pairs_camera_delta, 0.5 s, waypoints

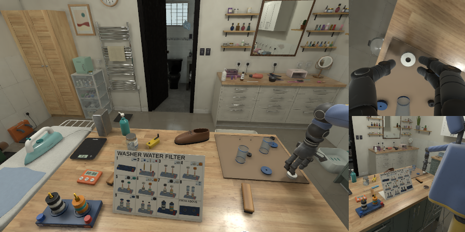R 680 292 884, 1 86 51, -95 16 -26, 56, tips 0 -40 177, 15 38 178, -15 38 178. Base. Camera 781, -1 -86 -51

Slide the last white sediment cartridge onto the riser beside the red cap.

position x=-1 y=+36 z=+22 rotation rx=+0.0 ry=+0.0 rz=-0.1 grip=+1 thumb thumb_x=+0 thumb_y=+0 thumb_z=+0 index index_x=+0 index_y=+1 index_z=+0 middle middle_x=+0 middle_y=+0 middle_z=+0 | base forward=+0 left=+0 turn_left=+0.0
